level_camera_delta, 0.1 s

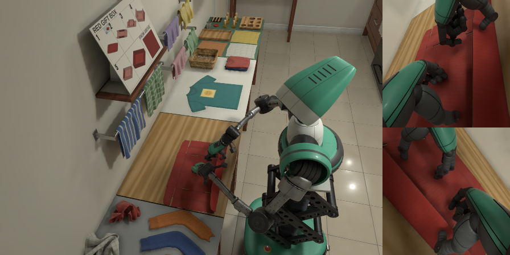R 69 1282 1087, 5 100 2, -100 6 -8, 29, tips 17 16 107, 16 76 108, 6 44 74, -10 40 66, -21 39 60. L -9 1287 974, -1 100 0, 30 1 -95, 71, tips 13 -5 124, 20 -91 125, 3 -90 124, -12 -92 122, -28 -93 108. Base. Camera 1303, -4 68 73, 100 6 0

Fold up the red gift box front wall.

R491506503500500500497t498503499i500500500m500500500l500500500 L502514499499500499499t502501500i500502500m501500501r500500500l500500500 B500500500
